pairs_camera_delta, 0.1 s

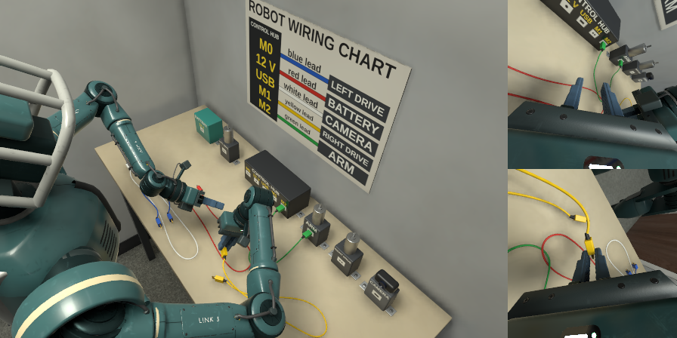R -84 223 1007, -47 70 55, -87 -24 -43, 11. L -115 111 1078, 81 34 48, 50 4 -87, 34. Base. Camera 954, 0 -72 -70

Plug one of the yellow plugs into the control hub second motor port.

R: position x=+14 y=-17 z=+13 rotation rx=+0.0 ry=+7.0 rz=+16.7 grip=-11 | L: position x=+0 y=+0 z=+0
